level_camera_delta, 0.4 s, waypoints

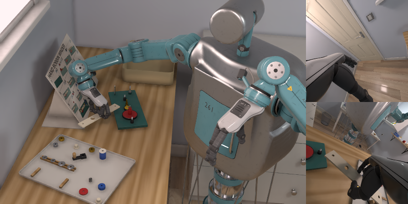R -173 1075 1497, -1 100 0, 77 0 -64, 16, tips 18 25 107, 18 67 108, 6 45 63. L 215 684 839, 0 100 0, 76 0 65, 96, tips 15 12 123, 21 -106 124, 4 -106 125. Base. Camera 1188, 3 55 83, 100 -5 0

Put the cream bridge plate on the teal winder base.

R539503563501464499485t499510496i502490496m500500500 L500500500500500500500 B500500501
